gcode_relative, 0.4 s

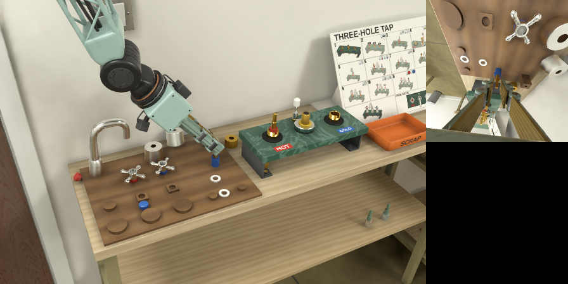R 973 252 75, 63 0 -78, 0 100 0, 20. Camera 588 -576 720, 35 74 -57, 91 -42 1

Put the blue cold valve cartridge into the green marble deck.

G91 G1 X0.0 Y-0.1 Z0.0 A0.0 B0.0 C0.0 S1.1
